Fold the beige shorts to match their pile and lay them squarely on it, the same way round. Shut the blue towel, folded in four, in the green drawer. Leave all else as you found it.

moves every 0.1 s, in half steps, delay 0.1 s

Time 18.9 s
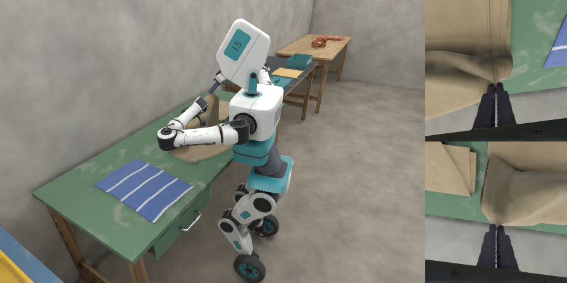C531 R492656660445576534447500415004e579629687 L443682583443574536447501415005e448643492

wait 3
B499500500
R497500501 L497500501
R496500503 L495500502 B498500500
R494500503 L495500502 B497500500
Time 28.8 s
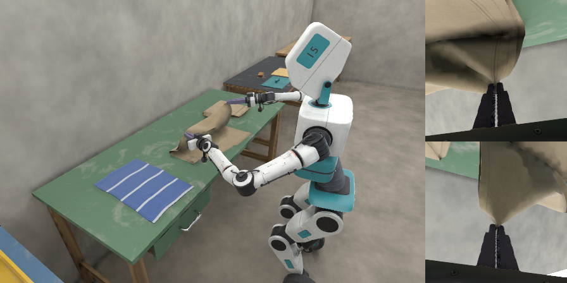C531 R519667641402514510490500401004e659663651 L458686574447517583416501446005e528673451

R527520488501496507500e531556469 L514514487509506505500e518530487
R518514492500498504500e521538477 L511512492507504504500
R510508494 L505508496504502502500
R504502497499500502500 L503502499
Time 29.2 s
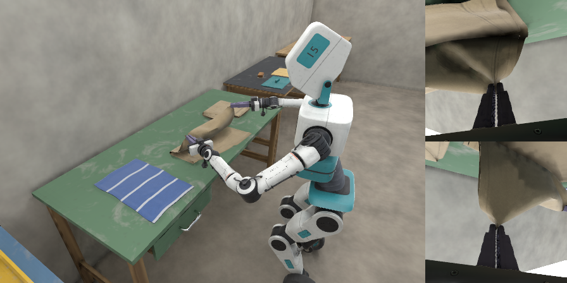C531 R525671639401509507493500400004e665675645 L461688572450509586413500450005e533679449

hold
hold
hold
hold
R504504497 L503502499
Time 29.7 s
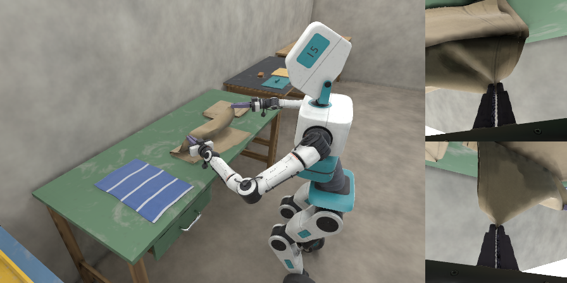C531 R525671638401509507493500400004e666676645 L461689572450509586413500450005e533679448

R511508492 L504504497
R521516486501500498500 L508506493498500499500
R527524483 L515510490
R534530480 L517514489496500498500
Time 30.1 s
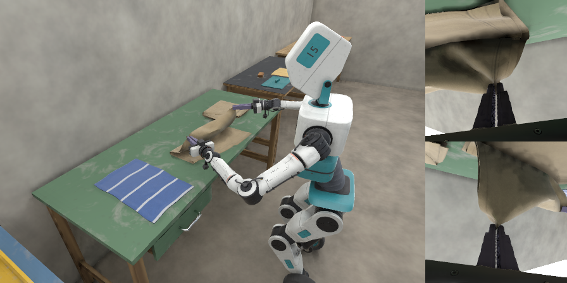C531 R528674636401510507493500400004e668677643 L463690571450510586413500450005e533680448

R538534477501500498500 L517516489
R538538477499500497500 L520518488496502498500
R536540476499500497500 L520518488
R533544477 L519518490496500498500
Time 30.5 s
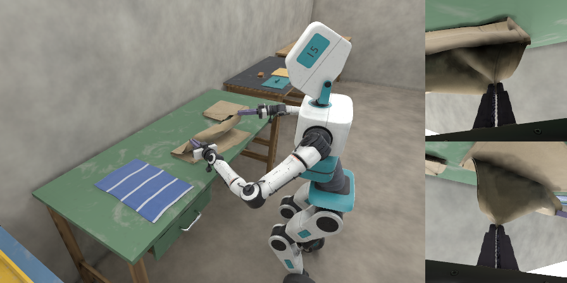C531 R537682631401511507493500400004e676685635 L467694568451512586413500451005e536682444

R531546481500500496500 L517518489496500498500
R531546481 L517520489495500497500
R528548481500498496500 L517522489493500496500
R527550483500500496500 L516524491491500495500
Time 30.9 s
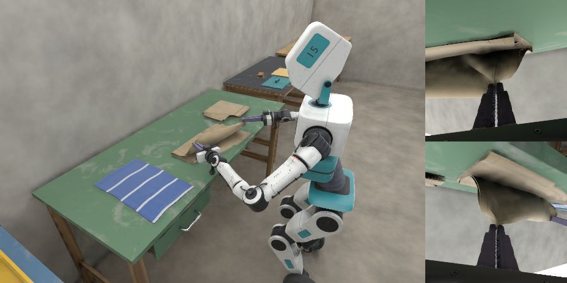C531 R544692626401513507493500400004e684690626 L471698566451516586413500450005e538684441

R525552484498500495500 L515524490491500495500
R521548486 L514520492493500496500
R517540489500500496500 L513518493495500497500
R511528492 L509512496496500498500
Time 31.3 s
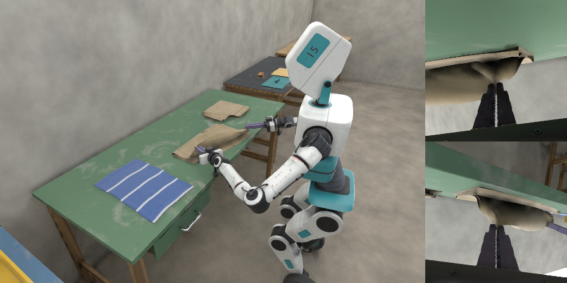C531 R549703623402516507493500400004e690692618 L474703564452523584413500450005e539683439

R507518495 L503508495
hold
R500502500 L500502500
L500500500
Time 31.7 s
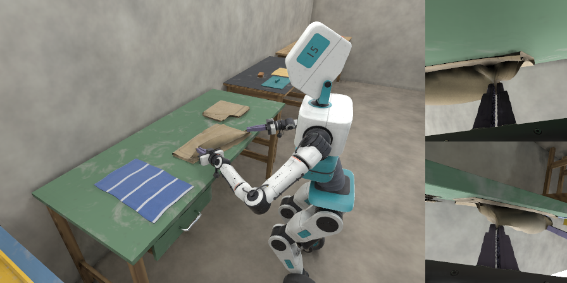C531 R550706622402517507493501400004e692693615 L475705563452524584413500450005e539683438

hold
hold
hold
R498492504 L497496501
R493484505 L494494503
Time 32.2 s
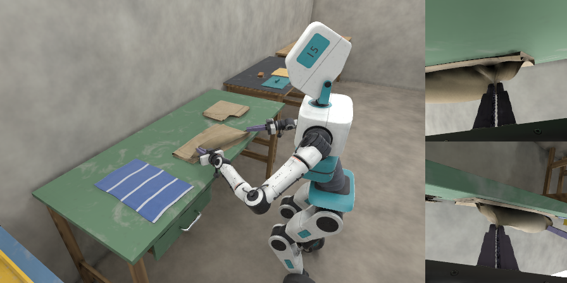C531 R550706622402518507493500400004e692693615 L475705563452524584413500450005e539683438

R485470510 L490488506
R479458514 L485480510
R470448518 L482478513502498501500
R465442522 L479474514
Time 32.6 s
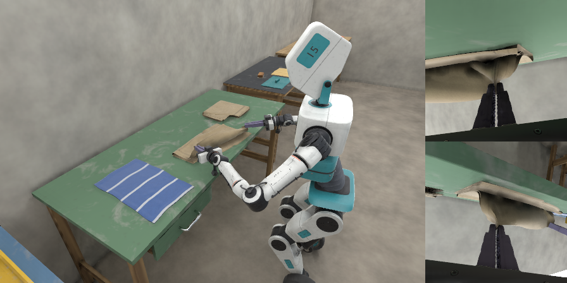C531 R546699625402518507493501400004e688692620 L472701565451524584413500450005e537681440

R462440523500502500500 L476474514502498501500
R462442523 L476474514502498501500
R460444524 L476474514502496501500
R458446527498500499500e447486539 L475474516502496501500
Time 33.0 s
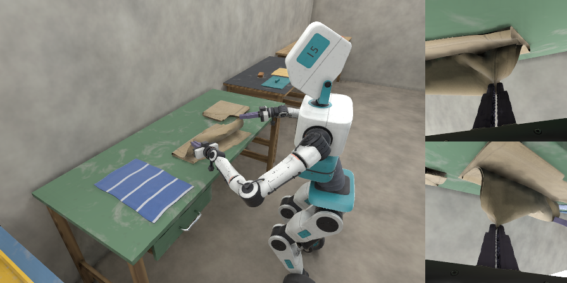C531 R538686630402518508492501400004e678690630 L467696568450522583414500448005e534679443

R457446529498502499500e444488536 L474476515
R458448527501504498500e442484535 L474476513500498500500
R455450528499504497500 L476478514498496499500
R455450528499504497500 L476478514498494499500
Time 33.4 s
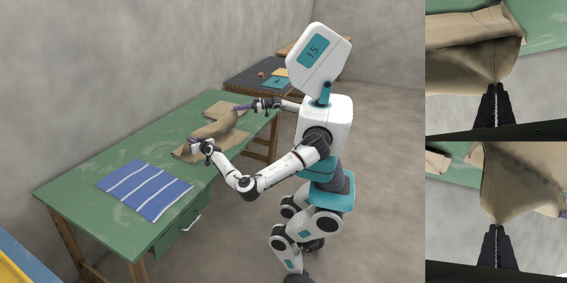C531 R528674636402519510490500401004e666687638 L461690572448522582415500447005e531676448

R454452530499504497500 L475478516498496499500
R451456531 L475478516498496499500
R449458531501504498500 L475480516498496499500
R449462531499504497500 L474482518498496499500
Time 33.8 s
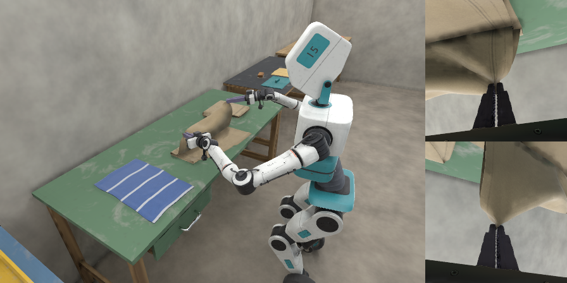C531 R517663644403521513487500401004e651682644 L456686575445524580417500444005e528672453

R446466532499504497500e437474511 L471484516498496499500
R444472536499504497500e441468511 L470486518498496499500
R442478539499504497500e444462511 L470486518498496499500
R440480538499504497500e444462506 L472490519498496499500
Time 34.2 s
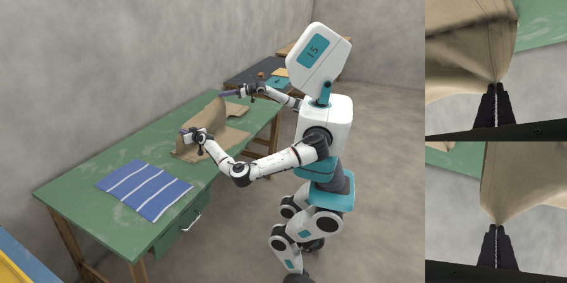C531 R504656651404524516484500401004e637677646 L449682579443525579419500442005e525668460

R440482538499504497500e445460504 L470492518498496499500
R441486536500504496500e448454504 L470494518496496498500
R445490534e454458500 L474494518
R454494530499504497500e462464498 L478494515498498499500e492466527
